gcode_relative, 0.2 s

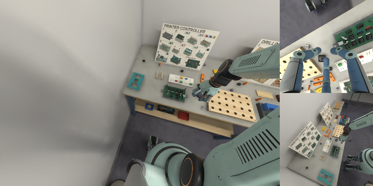R 391 -70 113, -2 1 -100, 85 53 -1, 28, tips 0 -25 147, 18 11 147, -18 11 147. Base. Camera 32 228 669, 44 13 -89, 28 -96 0

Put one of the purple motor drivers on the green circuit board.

G91 G1 X-6.6 Y-24.7 Z-0.1 A-0.1 B-0.1 C0.0 S21.2
M100 (thumb) 0.0 1.4 -0.5
M100 (index) -2.3 -1.6 -1.0
M100 (middle) 2.1 -1.2 -1.0
